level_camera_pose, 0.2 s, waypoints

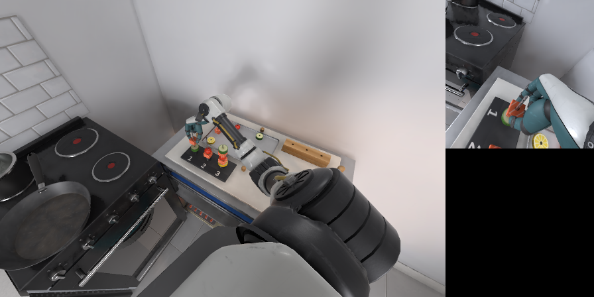R -137 565 523, -15 96 -25, -85 0 53, 16, tips 15 23 125, 16 64 126, 6 44 67, -10 41 59, -22 40 54. Base. Head -43 50. Camera 688, 0 77 63, 100 0 0
R466641381485596475415500553016t500500500i500500500m500500500r500500500l500500500 B500500500 E500500

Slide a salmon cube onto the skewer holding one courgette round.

R466648381485596475415500553001t500507499i501494498r500499501
